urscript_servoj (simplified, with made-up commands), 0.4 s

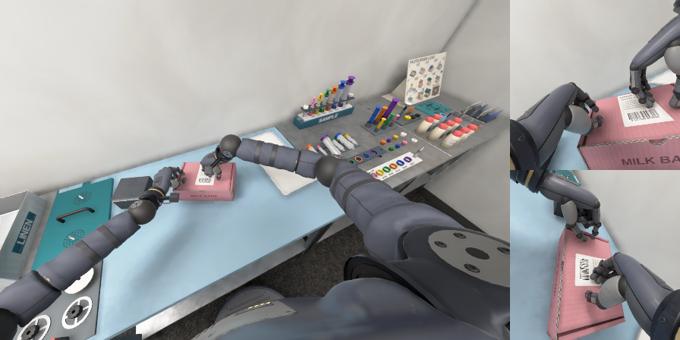R joints 59 22 -70 83 52 -57 15, 594 -9 953, -1 -1 -100, 74 67 -1, 22, tips 15 27 124, 21 65 124, 4 63 124, -12 67 122, -28 69 109. L joints 41 42 -68 94 -23 -25 104, 629 113 955, 48 -45 -76, -83 3 -55, 0, tips 16 -37 123, 15 -61 126, 6 -44 74, -10 -40 66, -22 -39 60. Torso joints 801. Base. Head -19 50. Camera 118 -26 1509, 61 -21 -76, -33 -94 0
right: servoj([1.0238, 0.3881, -1.2296, 1.4460, 0.9045, -0.9963, 0.2612])
right: rq_move(197)
right: set_thumb([0.015, 0.027, 0.124])
right: set_index([0.021, 0.065, 0.124])
right: set_middle([0.004, 0.063, 0.124])
right: set_ring([-0.012, 0.067, 0.122])
right: set_little([-0.028, 0.069, 0.109])
left: servoj([0.7074, 0.7317, -1.1918, 1.6332, -0.3940, -0.4346, 1.8181])
left: rq_move(254)
left: set_thumb([0.016, -0.037, 0.123])
left: set_index([0.015, -0.061, 0.126])
left: set_middle([0.006, -0.044, 0.074])
left: set_ring([-0.010, -0.040, 0.066])
left: set_little([-0.022, -0.039, 0.060])
set_torso([0.801])
set_base([0.000, 0.000, 0.0000])
set_head([-0.3353, 0.8657])

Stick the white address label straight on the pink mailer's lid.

right: servoj([1.0643, 0.3293, -1.2064, 1.2208, 1.0123, -0.9530, 0.0815])
right: rq_move(184)
right: set_index([0.021, 0.068, 0.126])
right: set_middle([0.004, 0.069, 0.126])
left: servoj([0.6976, 0.7168, -1.1935, 1.5998, -0.4024, -0.4205, 1.8224])
left: rq_move(167)
left: set_thumb([0.006, -0.004, 0.125])
left: set_index([0.015, -0.062, 0.126])
left: set_middle([0.006, -0.044, 0.073])
left: set_little([-0.021, -0.039, 0.060])
set_torso([0.800])
set_base([0.000, 0.000, 0.0003])
set_head([-0.3331, 0.8661])
